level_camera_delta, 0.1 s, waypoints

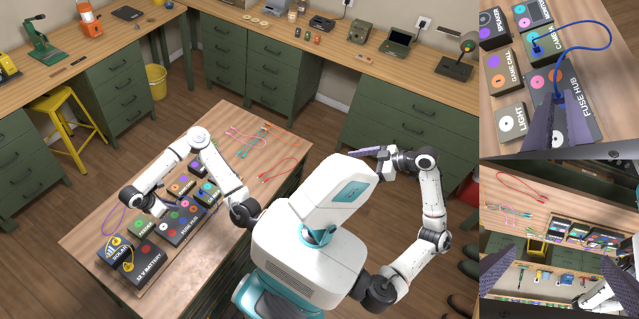R 406 945 739, -72 61 33, -41 0 -91, 128. L -246 1143 690, 39 84 37, 68 1 -73, 16. Base. Camera 1325, 1 77 63, 100 -1 0

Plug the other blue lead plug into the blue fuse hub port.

R500500500499501501500 L525544507510476490484 B500500500
